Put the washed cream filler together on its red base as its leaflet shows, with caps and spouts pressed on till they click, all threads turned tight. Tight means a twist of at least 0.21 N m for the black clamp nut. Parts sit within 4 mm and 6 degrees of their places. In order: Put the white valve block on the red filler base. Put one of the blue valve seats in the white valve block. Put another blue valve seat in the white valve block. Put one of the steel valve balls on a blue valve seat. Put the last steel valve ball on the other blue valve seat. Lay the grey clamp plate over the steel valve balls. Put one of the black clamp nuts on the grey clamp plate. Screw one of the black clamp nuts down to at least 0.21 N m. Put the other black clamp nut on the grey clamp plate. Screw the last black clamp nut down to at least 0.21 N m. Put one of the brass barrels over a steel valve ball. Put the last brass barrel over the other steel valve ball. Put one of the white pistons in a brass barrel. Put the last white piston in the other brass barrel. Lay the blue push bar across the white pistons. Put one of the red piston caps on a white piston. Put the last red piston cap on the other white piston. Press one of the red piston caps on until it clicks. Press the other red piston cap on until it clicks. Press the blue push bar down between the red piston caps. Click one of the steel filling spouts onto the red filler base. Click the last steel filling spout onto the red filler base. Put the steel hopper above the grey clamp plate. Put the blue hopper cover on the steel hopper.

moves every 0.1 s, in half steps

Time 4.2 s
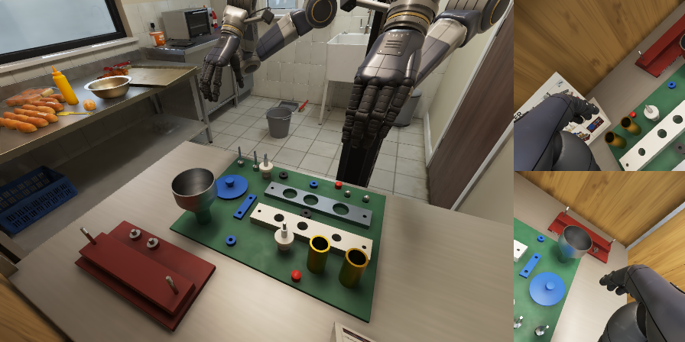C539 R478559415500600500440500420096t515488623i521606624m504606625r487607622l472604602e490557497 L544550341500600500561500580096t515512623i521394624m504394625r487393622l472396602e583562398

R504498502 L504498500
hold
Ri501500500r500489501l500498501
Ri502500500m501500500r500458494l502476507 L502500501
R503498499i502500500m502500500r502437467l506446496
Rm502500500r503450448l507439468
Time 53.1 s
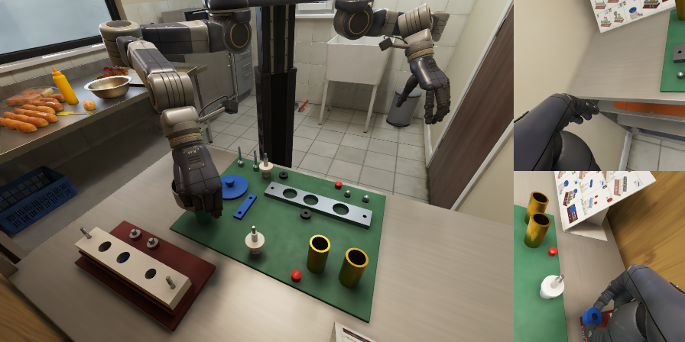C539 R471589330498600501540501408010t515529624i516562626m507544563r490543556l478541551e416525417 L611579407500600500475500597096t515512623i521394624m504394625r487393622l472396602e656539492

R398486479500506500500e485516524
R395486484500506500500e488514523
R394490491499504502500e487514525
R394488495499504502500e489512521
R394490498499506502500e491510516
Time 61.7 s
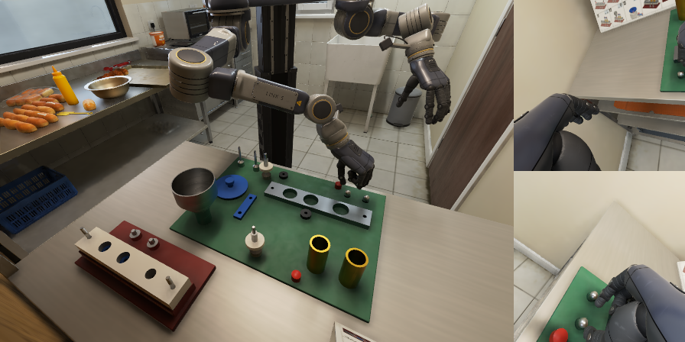C539 R561612370500600500588500453015t515525624i515568625m506543574r490540566l479539560e462538383 L612578407500600500475500597096t515512623i521394624m504394625r487393622l472396602e655539492

hold
hold
hold
R497498501
R496500500
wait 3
R498506504
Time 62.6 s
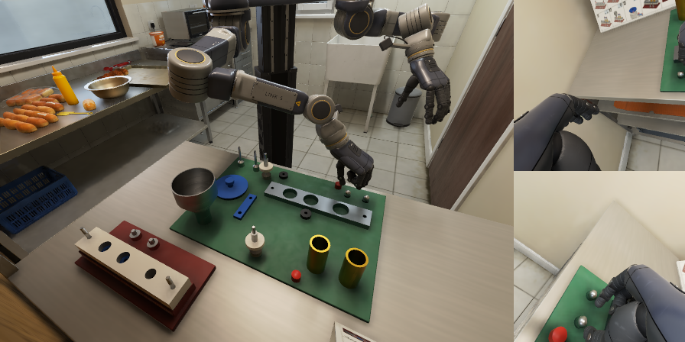C539 R561612369500600500588500453015t515525624i515568625m506543574r490540566l479539560e462538383 L612578407500600500475500597096t515512623i521394624m504394625r487393622l472396602e655539492

R496514503
R496526503498498499500
R498532504
R498526504
R499518502
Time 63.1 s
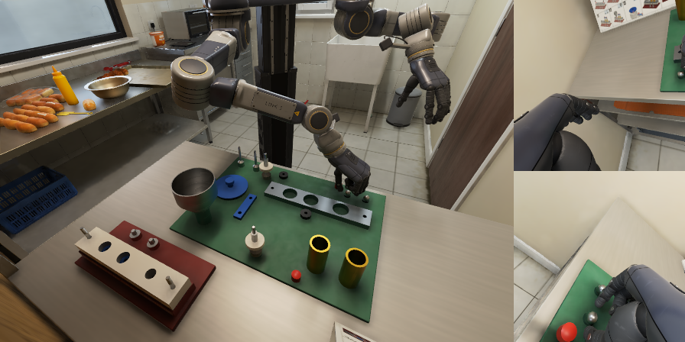C539 R560619370500600500589500454015t515525624i515568625m506543574r490540566l479539560e462543384 L612578407500600500475500597096t515512623i521394624m504394625r487393622l472396602e655539492

hold
R499502502
Rt500504500i500497500
Rt500505500i500496500
Ri500496500
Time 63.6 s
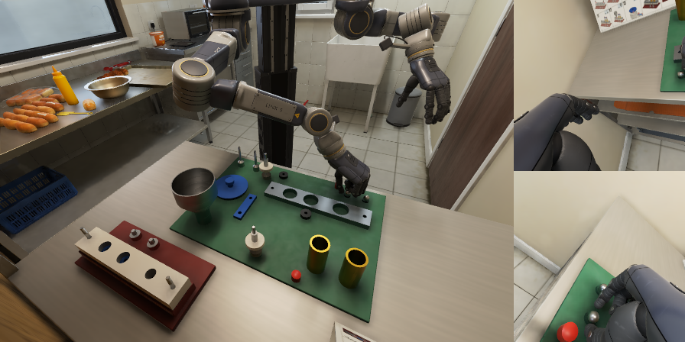C539 R561620370500600499589500454010t515529624i516565625m506543574r490540566l479539560e462544384 L612578407500600500475500597096t515512623i521394624m504394625r487393622l472396602e655539492

Rt500504500i500496500
Rt500503500i500496500
Rt500504500i500495500
Rt500499500i500495500
Ri500495500
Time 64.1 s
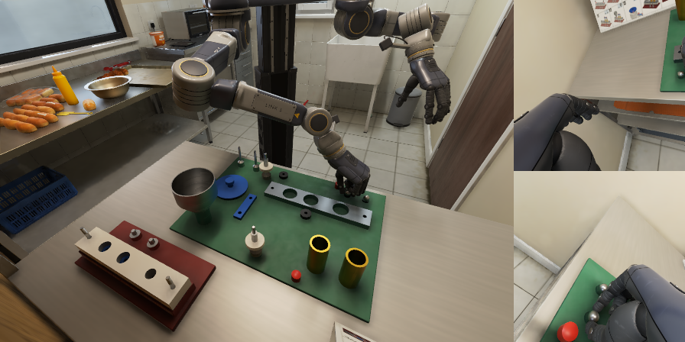C539 R561620370500600499589500454006t515531625i515560626m506543574r490540566l479539560e462544384 L612578407500600500475500597096t515512623i521394624m504394625r487393622l472396602e655539492

Rt500504499i500497499
Rt501509498i501494497m500500498r500500498l500500498
Rt501510498i501492497m500500497r500500497l501500497
Rm500500497
Rm500500497r500500497l501501497
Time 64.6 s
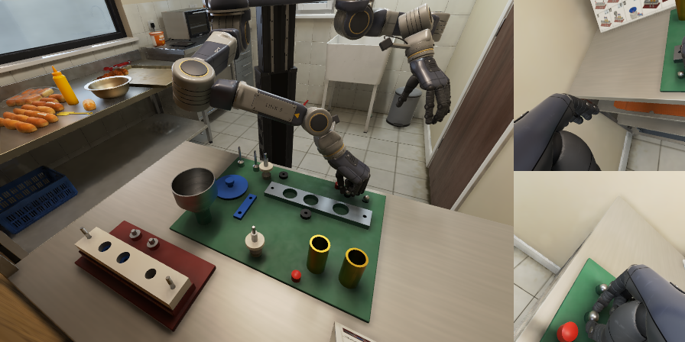C539 R561620370500600499589500454004t515533624i516559625m506544571r490540563l479539557e462544384 L612578407500600500475500597096t515512623i521394624m504394625r487393622l472396602e655539492

Rm500500497r500500497
Rm500500497l500500498
Rm500500497r500500497l500500498
hold
Rm500500497r500501497l500501498
R498500504
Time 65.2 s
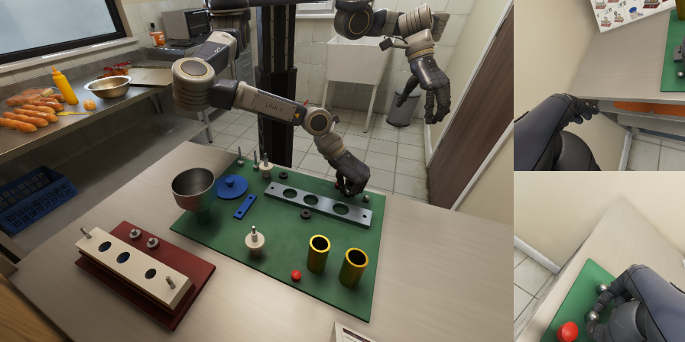C539 R561620370500600499589500454004t515533624i516559625m507544566r490541558l479541553e462544384 L612578407500600500475500597096t515512623i521394624m504394625r487393622l472396602e655539492

Rm500500497r500501498l500501498
hold
hold
R498486504m500501499r499501499l500501499
R498470504e500476496
R495446497500502500500e494458494
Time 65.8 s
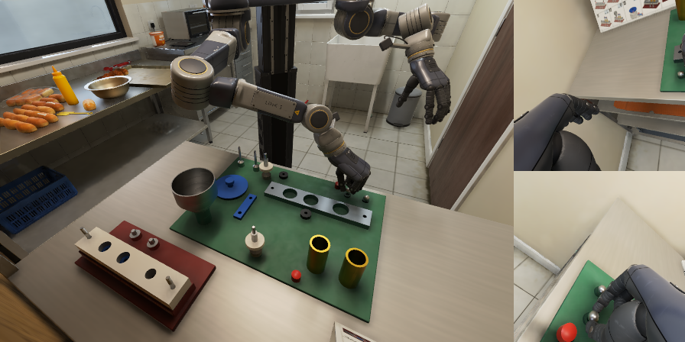C539 R560617370500600500589500454004t515533624i516559625m507545563r490542556l478542551e462541384 L612579407500600500475500597096t515512623i521394624m504394625r487393622l472396602e655539492

R489426494e486450497
R479416489500504500500e474446502
R467418482500506500500e465446506
R449426473500508500500e453454516
R436438463502510501500e443462522
